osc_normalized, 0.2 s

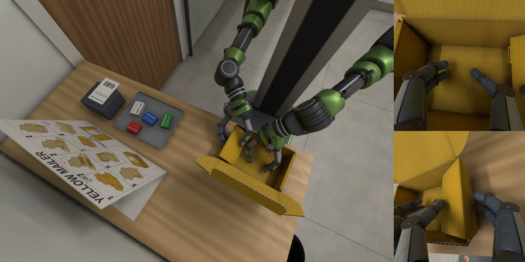R 514 -98 53, 71 23 -66, -2 -94 -34, 50, tips 0 -33 146, 12 33 147, -12 34 146. L 540 19 23, 58 8 -81, -2 -99 -11, 40, tips 0 29 146, 12 -28 147, -12 -28 147. Base. Camera 772 -70 670, -34 -24 -91, -49 87 -5

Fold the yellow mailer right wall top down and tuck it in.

[0.000, 0.000, 0.000, -0.012, -0.011, 0.001, 0.21, 0.000, -0.003, -0.007, 0.000, 0.000, 0.000, 0.000, 0.000, 0.000, 0.000, 0.000, 0.000, 0.000, 0.000, 0.000, 0.05, 0.000, 0.000, 0.000, 0.000, 0.000, 0.000, 0.000, 0.000, 0.000, 0.000, 0.000, 0.000]
